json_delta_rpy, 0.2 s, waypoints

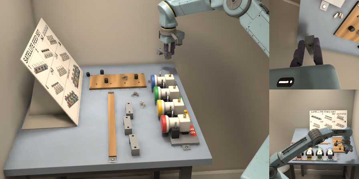R 696 -217 112, 1 0 -100, 30 95 0, 23. Base. Camera -3 929 692, 53 -69 -49, -80 -61 -1

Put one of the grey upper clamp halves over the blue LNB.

{"arm": {"position": {"x": -20.5, "y": 48.4, "z": 14.5}, "rotation": {"roll": 0.0, "pitch": 0.0, "yaw": -9.3}, "grip": 0.19}, "base": {"forward": -0.1, "left": 0.1, "turn_left": 0.0}}
